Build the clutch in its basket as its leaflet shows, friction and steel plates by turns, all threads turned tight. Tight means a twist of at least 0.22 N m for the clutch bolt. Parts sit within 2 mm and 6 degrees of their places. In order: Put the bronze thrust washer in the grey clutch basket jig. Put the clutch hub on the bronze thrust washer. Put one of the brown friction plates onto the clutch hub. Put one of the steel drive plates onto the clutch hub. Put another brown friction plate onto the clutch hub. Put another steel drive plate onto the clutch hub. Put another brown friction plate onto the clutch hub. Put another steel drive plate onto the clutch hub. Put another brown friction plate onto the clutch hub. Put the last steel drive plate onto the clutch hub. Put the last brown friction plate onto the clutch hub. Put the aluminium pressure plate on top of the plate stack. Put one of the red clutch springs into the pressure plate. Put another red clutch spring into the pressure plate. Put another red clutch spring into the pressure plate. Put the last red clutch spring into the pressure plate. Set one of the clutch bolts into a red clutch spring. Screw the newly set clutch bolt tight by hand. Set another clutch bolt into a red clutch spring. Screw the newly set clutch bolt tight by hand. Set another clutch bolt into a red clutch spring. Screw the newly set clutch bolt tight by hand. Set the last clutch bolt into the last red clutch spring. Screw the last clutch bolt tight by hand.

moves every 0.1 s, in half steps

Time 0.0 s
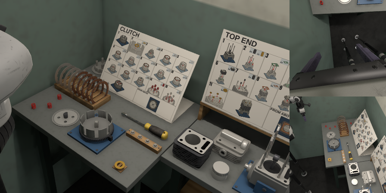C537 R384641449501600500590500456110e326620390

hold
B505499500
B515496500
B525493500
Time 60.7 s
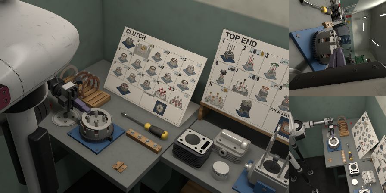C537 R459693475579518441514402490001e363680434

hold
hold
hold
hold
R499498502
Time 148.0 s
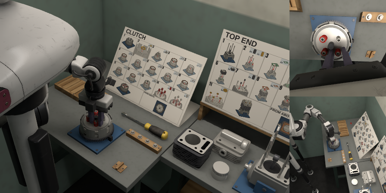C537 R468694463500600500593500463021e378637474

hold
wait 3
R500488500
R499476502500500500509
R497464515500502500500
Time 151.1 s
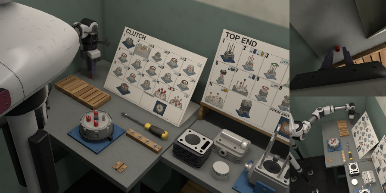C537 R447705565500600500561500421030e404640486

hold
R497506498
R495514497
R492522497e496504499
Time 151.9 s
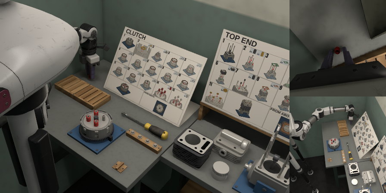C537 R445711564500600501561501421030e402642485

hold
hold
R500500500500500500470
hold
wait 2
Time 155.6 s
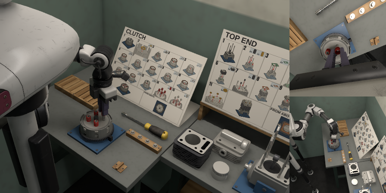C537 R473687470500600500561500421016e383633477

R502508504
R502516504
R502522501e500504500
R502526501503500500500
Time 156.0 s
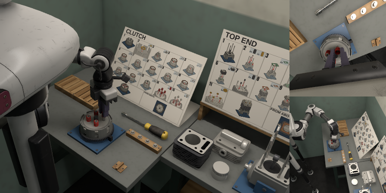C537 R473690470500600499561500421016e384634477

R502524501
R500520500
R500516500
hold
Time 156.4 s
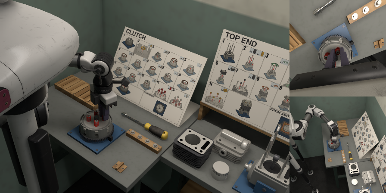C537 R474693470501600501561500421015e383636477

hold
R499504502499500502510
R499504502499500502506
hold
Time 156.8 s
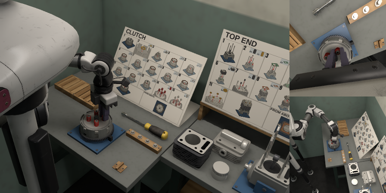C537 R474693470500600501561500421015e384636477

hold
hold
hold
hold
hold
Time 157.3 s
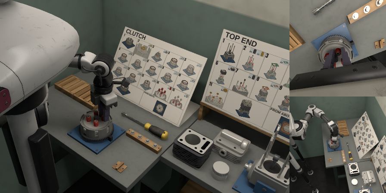C537 R474694470500600500561500421021e384636477

R500490500
R503478500500498500500
R508466499500490500500
R517462497500478500497
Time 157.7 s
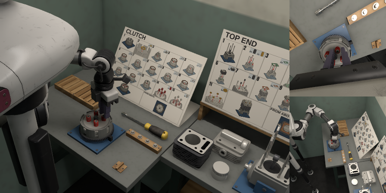C537 R474690470500600500563500423021e385634478

R531470498500458500500
R545486495500438500500e547484527
R559504493498420499500
R567516492500410500500
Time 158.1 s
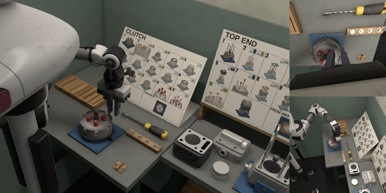C537 R483687469500600500589500454018e394631483

R572522492500406500500
R570526491501406498500
R562534493501416498500e562520517
R551542495500430497500e549522511
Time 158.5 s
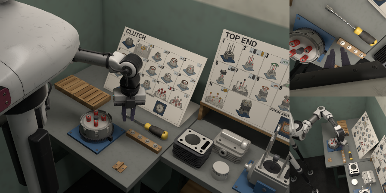C537 R498693468499600500598501521018e409635488

R534548497500452497500e531524505
R520548497500472500500e519524504
R508536499
R502522501
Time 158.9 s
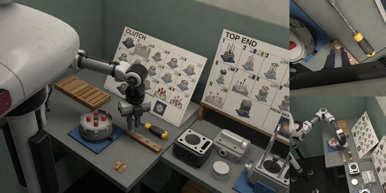C537 R502702467499600500592501538018e414639489

R500510500
R500504500
hold
hold
R500504500500500500497
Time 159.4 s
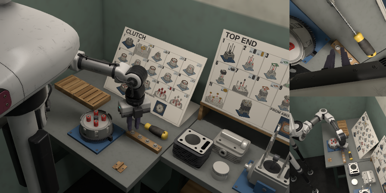C537 R501703467500600500592500538018e414640489

R500510500
R502518501501498498500
R500522503
R499520502
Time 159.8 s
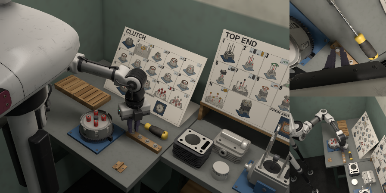C537 R502706467500600500592500539015e414642489

R499514502
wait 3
R500500500500500500485
hold
hold
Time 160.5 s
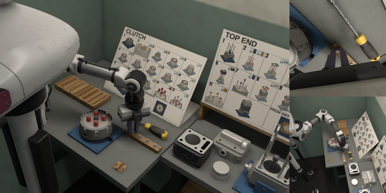C537 R501708468500600500592500539015e414643488

hold
hold
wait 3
R500498500
R500494500
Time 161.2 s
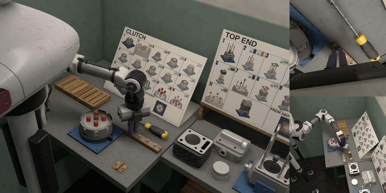C537 R501708468500600500592500539009e414643488

R500486500
R500480500
R494468501500496500500
R488458503500492500500
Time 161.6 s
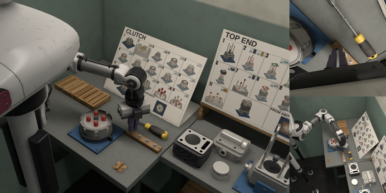C537 R501703468500600500592500540009e413641488

R470448508500482500500e465474494
R450444511500472500500e449468488
R427442516499458502500e424468480
R410444519499450502500e402472469
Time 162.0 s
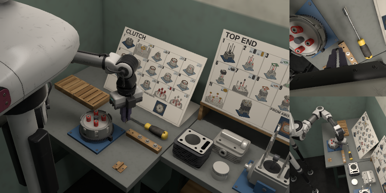C537 R494694469501600501585499552009e403635486

R401444525499444502500
R402448523499444502500
R412464520499450502500
R428484518499458502500
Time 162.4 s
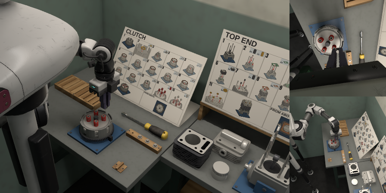C537 R472682474500600500556500583009e382631477

R452508512500470500500
R473524507500484500500e473506483
R489526502500494500500
R496516502
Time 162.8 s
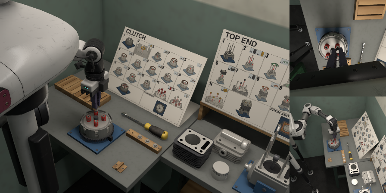C537 R465685476500600500543500590009e375632472

R500508500
hold
hold
hold
R500502500
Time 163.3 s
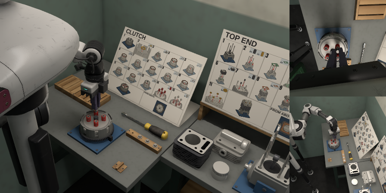C537 R465686476500600500543500590009e375633472

R499506502502498501500
R499510502
R500512500
R500512500
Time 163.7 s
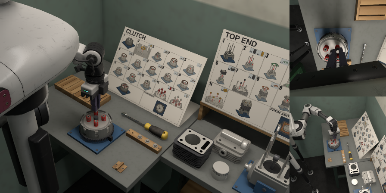C537 R465688476500600500543500590009e375634472

R500508500
hold
hold
R500504500500548500500
R500504500500596500500e498500499
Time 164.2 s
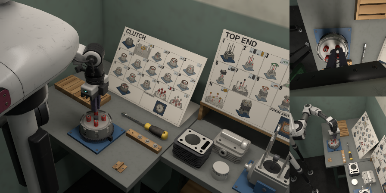C537 R465688476500600500552500586009e375634472

R500504500499624502500
R500504500499626502500
R500504500499626502500e499496502
R500504500500626500500
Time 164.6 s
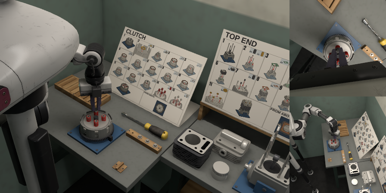C537 R465689476500600500599500516009e375634472

R500504500500626500500
R500504500499624502500e497498500
R500504500499624502500
R500504500499626502500
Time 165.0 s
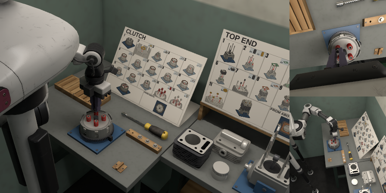C537 R465689476500600500576500435009e375633472

R500504500500626500500e498500499
R500504500500626500500
R500504500500626500500
R499504502499624502500e497498500
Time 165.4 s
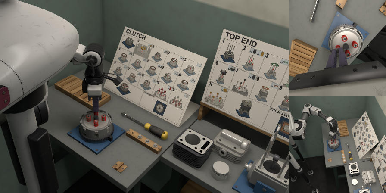C537 R465689476500600500499500400009e375634472

R499504502499624502500
R500504500499626502500
R500504500500626500500e500500500
R498504499500626500500
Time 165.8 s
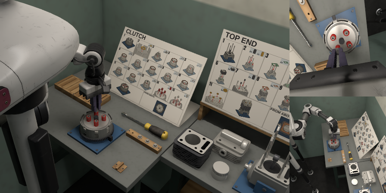C537 R465689476500600500423500437009e376633472

R498504499500624500500e498494499
R500504500500624500500
R500504500499626502500e497498500
R500504500499626502500
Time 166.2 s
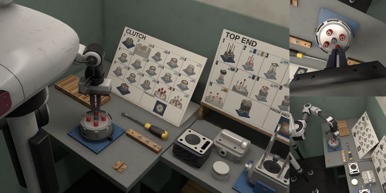C537 R465689476500600500402500518009e375633472

R500504500499626502500
R500504500499616502510e499498502
R500504500500576500507
R500504500500532500500
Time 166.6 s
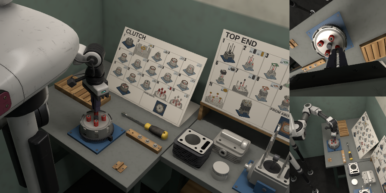C537 R465689476500600501441499581009e375632472

hold
hold
hold
R500500500500490500500
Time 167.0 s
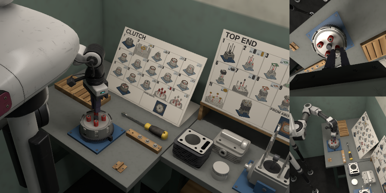C537 R465689476500600501443499582016e375633472

R500498500500450500500
R500498500500408500500
R500498500500382500500e496496499
R500498500500376500500
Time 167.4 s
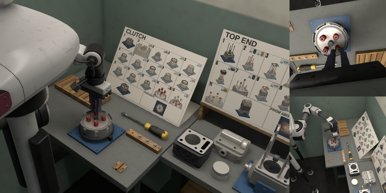C537 R465689476500600500414500552016e375633472

R499498502500376500500
R500502500500376500500
R500500500502376501500e497496500
R500500500502376501500
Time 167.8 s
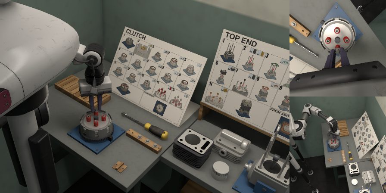C537 R465689476500600500410500457016e375633472

R500500500502376501500
R500502500500374500500e500500500
R500500500501374498500
R500500500500376500500
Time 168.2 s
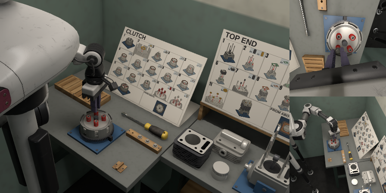C537 R465689476500600500465500406016e375633472

R500500500500376500500e500502500
R500500500500376500500
R500500500502376501500e497496500
R500500500502376501500
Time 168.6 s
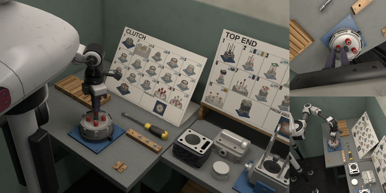C537 R465689476500600500558500418016e375633472

R500500500500376500500e500496500
R500500500500376500500
R500500500500376500500
R500500500500376500500e500498500
